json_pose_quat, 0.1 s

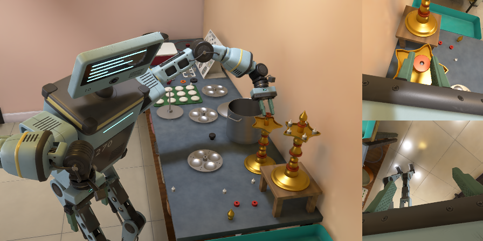R 373 -374 383, 0 0 -100, 0 -100 0, 110. L 561 563 313, 54 -54 -65, -71 -70 -1, 31. Base. Camera 994 -837 1169, -46 71 -54, 84 55 0
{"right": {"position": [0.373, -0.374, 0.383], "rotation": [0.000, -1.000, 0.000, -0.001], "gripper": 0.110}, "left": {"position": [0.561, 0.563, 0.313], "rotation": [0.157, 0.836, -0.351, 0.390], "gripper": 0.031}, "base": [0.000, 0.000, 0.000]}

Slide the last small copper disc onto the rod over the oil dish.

{"left": {"position": [0.560, 0.565, 0.306], "rotation": [0.156, 0.837, -0.351, 0.390], "gripper": 0.000}}
